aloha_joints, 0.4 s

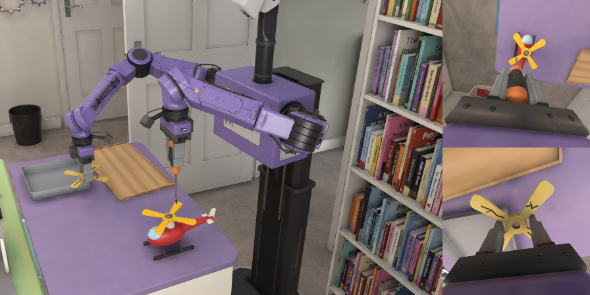R joints 111 41 47 80 -45 -78 58, 578 -298 77, -1 0 -100, 13 99 0, 49. L joints 116 42 87 94 -24 -128 -87, 496 168 322, 0 0 -100, -12 -99 0, 31. Torso joints 751. Base. Camera 1111 1177 939, -55 -71 -44, -81 59 4
[2.028, 0.725, 1.510, 1.643, -0.413, -2.230, -1.517, 0.33, 1.942, 0.720, 0.821, 1.401, -0.788, -1.367, 1.005, 0.52, 0.751, 0.000, 0.000, 0.000]

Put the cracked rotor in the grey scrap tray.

[2.030, 0.724, 1.510, 1.642, -0.410, -2.231, -1.516, 0.22, 1.835, 0.723, 0.840, 1.029, -0.674, -1.458, 0.697, 0.42, 0.751, 0.000, 0.000, 0.000]
